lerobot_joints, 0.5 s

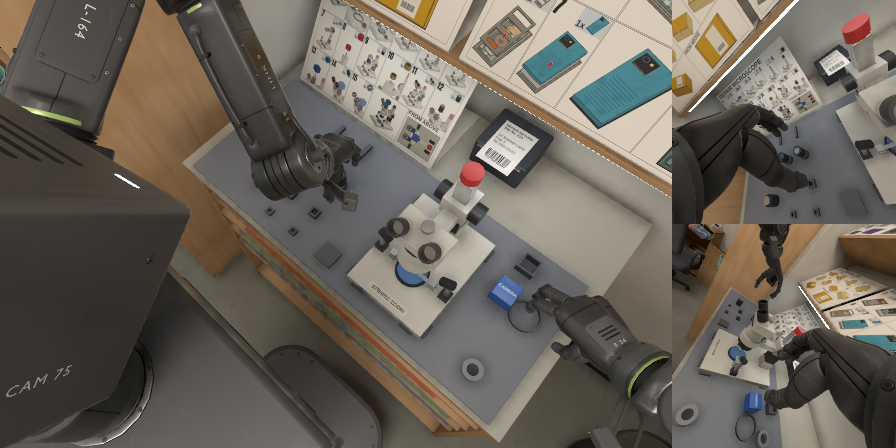R joints 111 83 -131 121 129 -33 -62, 407 -233 269, 9 24 -97, 36 90 26, 45, tips 12 11 104, 20 68 105, 5 68 105, -8 34 55, -18 33 50. L joints 116 27 -139 139 45 -75 140, 404 133 240, 2 0 -100, -95 -30 -2, 63, tips 13 -2 104, 20 -77 105, 5 -77 105, -8 -34 55, -18 -33 50. Torso joints 848. Base. Camera 144 -141 883, 28 32 -91, 68 -73 -5
{"right_j1.pos": 111.4, "right_j2.pos": 83.4, "right_j3.pos": -131.2, "right_j4.pos": 120.9, "right_j5.pos": 128.6, "right_j6.pos": -32.8, "right_j7.pos": -61.7, "right_grip.pos": 55, "right_thumb_x.pos": 12.4, "right_thumb_y.pos": 10.8, "right_thumb_z.pos": 104.3, "right_index_x.pos": 20.0, "right_index_y.pos": 68.0, "right_index_z.pos": 105.2, "right_middle_x.pos": 5.3, "right_middle_y.pos": 68.1, "right_middle_z.pos": 105.0, "right_ring_x.pos": -8.1, "right_ring_y.pos": 34.1, "right_ring_z.pos": 55.2, "right_little_x.pos": -17.9, "right_little_y.pos": 32.8, "right_little_z.pos": 50.2, "left_j1.pos": 116.0, "left_j2.pos": 26.8, "left_j3.pos": -139.5, "left_j4.pos": 138.7, "left_j5.pos": 45.0, "left_j6.pos": -74.6, "left_j7.pos": 139.9, "left_grip.pos": 78, "left_thumb_x.pos": 12.6, "left_thumb_y.pos": -1.5, "left_thumb_z.pos": 104.1, "left_index_x.pos": 20.4, "left_index_y.pos": -77.2, "left_index_z.pos": 105.3, "left_middle_x.pos": 4.9, "left_middle_y.pos": -77.1, "left_middle_z.pos": 105.3, "left_ring_x.pos": -8.3, "left_ring_y.pos": -34.0, "left_ring_z.pos": 55.2, "left_little_x.pos": -18.3, "left_little_y.pos": -32.9, "left_little_z.pos": 49.5, "t1.pos": 848.3, "forward.pos": 0.0, "left.pos": 0.0, "turn_left.pos": 0.0}

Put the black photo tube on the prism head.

{"right_j1.pos": 111.5, "right_j2.pos": 83.5, "right_j3.pos": -131.3, "right_j4.pos": 120.9, "right_j5.pos": 128.5, "right_j6.pos": -32.9, "right_j7.pos": -61.6, "right_grip.pos": 55, "right_thumb_x.pos": 12.1, "right_thumb_y.pos": 10.2, "right_thumb_z.pos": 104.2, "right_index_x.pos": 20.0, "right_index_y.pos": 67.9, "right_index_z.pos": 105.2, "right_middle_x.pos": 5.3, "right_middle_y.pos": 68.0, "right_middle_z.pos": 105.0, "right_ring_x.pos": -8.1, "right_ring_y.pos": 34.2, "right_ring_z.pos": 54.4, "right_little_x.pos": -17.3, "right_little_y.pos": 32.9, "right_little_z.pos": 49.4, "left_j1.pos": 103.1, "left_j2.pos": 49.5, "left_j3.pos": -148.0, "left_j4.pos": 135.7, "left_j5.pos": 26.4, "left_j6.pos": -77.4, "left_j7.pos": 139.0, "left_grip.pos": 78, "left_thumb_x.pos": 12.7, "left_thumb_y.pos": -1.0, "left_thumb_z.pos": 104.1, "left_index_x.pos": 20.4, "left_index_y.pos": -77.3, "left_index_z.pos": 105.3, "left_middle_x.pos": 5.4, "left_middle_y.pos": -77.2, "left_middle_z.pos": 105.3, "left_ring_x.pos": -8.3, "left_ring_y.pos": -34.0, "left_ring_z.pos": 55.0, "left_little_x.pos": -18.2, "left_little_y.pos": -32.9, "left_little_z.pos": 49.2, "t1.pos": 847.8, "forward.pos": 0.0, "left.pos": 0.0, "turn_left.pos": 0.0}
